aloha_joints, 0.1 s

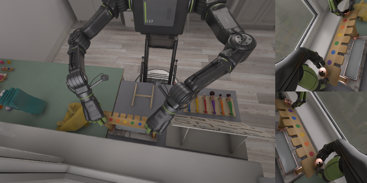R joints 70 36 -59 72 72 -65 -6, 634 -193 216, 0 0 -100, 82 57 0, 20, tips 14 29 124, 24 64 125, 7 65 125, -10 40 62, -21 39 57. L joints 90 24 -95 71 86 -48 8, 629 56 215, 0 0 -100, -77 64 0, 33, tips 15 -23 124, 24 -71 126, 6 -71 125, -10 -40 62, -22 -40 55. Torso joints 433. Base. Camera 819 71 871, -46 -17 -87, -20 98 -8
[1.562, 0.426, -1.655, 1.231, 1.500, -0.838, 0.147, 0.35, 0.015, -0.023, 0.124, 0.024, -0.071, 0.126, 0.006, -0.071, 0.125, -0.010, -0.040, 0.062, -0.022, -0.040, 0.055, 1.223, 0.626, -1.037, 1.264, 1.253, -1.139, -0.097, 0.21, 0.014, 0.029, 0.124, 0.024, 0.064, 0.125, 0.007, 0.065, 0.125, -0.010, 0.040, 0.062, -0.021, 0.039, 0.057, 0.433, 0.000, 0.000, 0.000]

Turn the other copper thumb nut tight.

[1.580, 0.406, -1.674, 1.320, 1.203, -0.948, 0.707, 0.34, 0.014, -0.023, 0.124, 0.024, -0.071, 0.126, 0.006, -0.071, 0.125, -0.010, -0.039, 0.064, -0.022, -0.039, 0.057, 1.247, 0.639, -1.114, 1.388, 1.008, -1.173, 0.419, 0.05, 0.017, 0.040, 0.121, 0.023, 0.058, 0.124, 0.006, 0.059, 0.123, -0.010, 0.040, 0.060, -0.020, 0.040, 0.055, 0.430, 0.000, 0.000, 0.000]
